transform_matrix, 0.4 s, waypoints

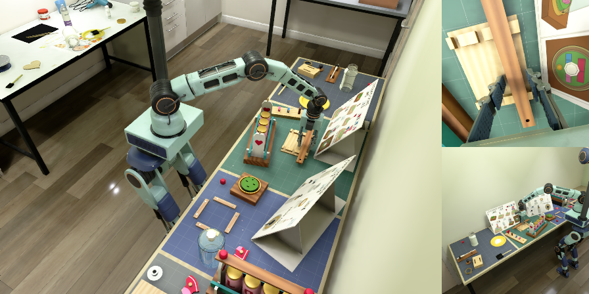R 523 425 37, 1 0 -100, 100 9 1, 46. Base. Camera 702 -795 1141, -34 63 -70, 88 48 1
matrix: -0.086 0.996 0.008 0.523 0.996 0.086 0.003 0.425 0.002 0.009 -1.000 0.037; gripper: 0.046
base: 0.000 0.000 0.000

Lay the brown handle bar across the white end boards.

matrix: -0.086 0.996 0.009 0.522 0.996 0.086 0.003 0.426 0.002 0.010 -1.000 0.036; gripper: 0.006
